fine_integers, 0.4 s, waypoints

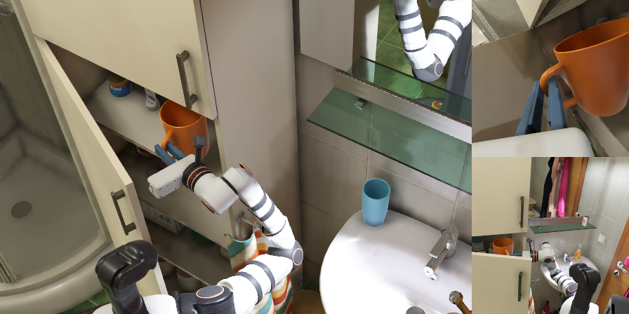R 458 -124 1251, 88 48 -5, 47 -87 -11, 13. Camera -756 -215 2631, 64 -4 -77, -16 -98 -9
45767,-12394,125053,-19746,-3929,-18317,1314

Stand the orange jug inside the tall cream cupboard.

53173,-14614,119753,-21203,-1168,-20625,0
